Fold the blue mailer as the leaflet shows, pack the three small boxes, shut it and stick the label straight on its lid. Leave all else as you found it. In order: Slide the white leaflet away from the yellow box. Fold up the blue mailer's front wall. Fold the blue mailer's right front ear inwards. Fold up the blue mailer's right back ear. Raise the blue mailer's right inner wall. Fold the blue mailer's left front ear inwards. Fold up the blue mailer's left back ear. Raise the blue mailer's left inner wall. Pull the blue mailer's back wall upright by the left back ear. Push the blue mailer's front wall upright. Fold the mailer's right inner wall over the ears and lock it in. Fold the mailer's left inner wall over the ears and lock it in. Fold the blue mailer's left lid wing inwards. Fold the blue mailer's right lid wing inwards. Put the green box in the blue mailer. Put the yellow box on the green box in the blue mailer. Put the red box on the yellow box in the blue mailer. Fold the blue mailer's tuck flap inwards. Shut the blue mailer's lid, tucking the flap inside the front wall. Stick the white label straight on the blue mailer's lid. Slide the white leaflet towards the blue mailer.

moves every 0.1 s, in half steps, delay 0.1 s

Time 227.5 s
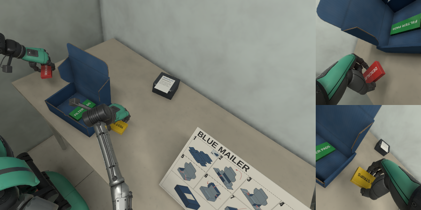C550 R472662355496600503539499592045t515516625i521576625m504576625r487576621l472573609e497639255 L385661424491594534405503468025t515481624i515427625m506455562r490458556l478458551e293653382

R403492508500490500500
R406494520
R409498537498496500500
R416502555498496498500
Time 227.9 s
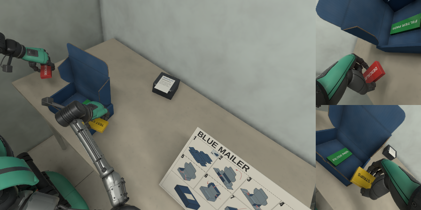C550 R453660355495600503533499594045t515516625i521576625m504576625r487576621l472573609e498642267 L384661424491594533405502468025t515481624i515427625m506455562r490458556l478458551e293652382

R419504570
R420506578499500496500e461502629
R420508584499500494500e452494623
R420508584501500494500e443490613
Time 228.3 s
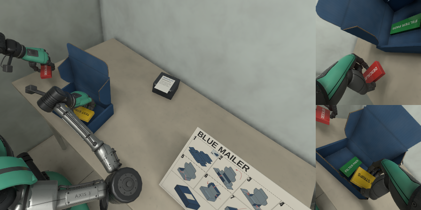C550 R437661368497600502532499595045t515516625i521576625m504576625r487576621l472573609e492645293 L384661424490594533405502468025t515481624i515427625m506455562r490458556l478458551e293652382

R438506567501500496500
R467502534
hold
hold
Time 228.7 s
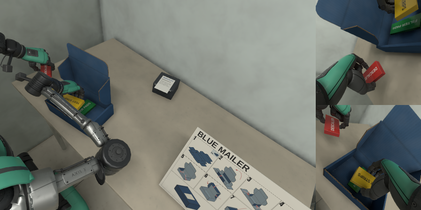C550 R424662381501600501532499595045t515516625i521576625m504576625r487576621l472573609e483643310 L384661424491594533405502468025t515481624i515427625m506455562r490458556l478458551e293652382

R502500498502500500500
hold
hold
R508514514
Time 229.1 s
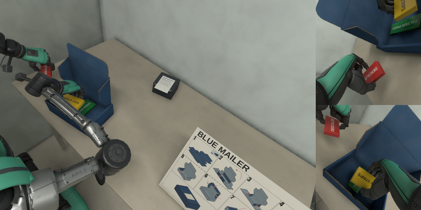C550 R425662381501600502532498595045t515516625i521576625m504576625r487576621l472573609e483643310 L384661424491594533405502468025t515481624i515427625m506455562r490458556l478458551e293652382

R515530525
R520542532
R519544528
R514546521
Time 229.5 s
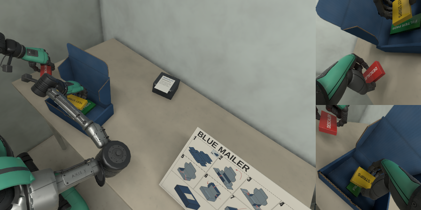C550 R427667385501600502532498595045t515516625i521576625m504576625r487576621l472573609e483645309 L384661424491594533405502468025t515481624i515427625m506455562r490458556l478458551e293652382

R509548514
R504546509
R501544504
R502534502
